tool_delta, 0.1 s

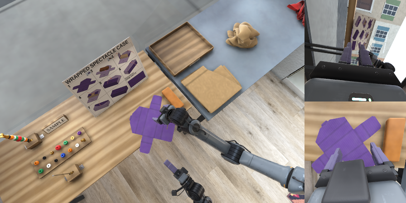R 46 967 256, -38 87 32, 64 0 76, 85. L 81 1032 -9, -73 0 69, 0 -100 0, 24. Base. Camera 1872, 0 95 32, 100 0 0

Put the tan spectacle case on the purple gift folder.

R504506498496497505500 L502500499500500500500 B500500500
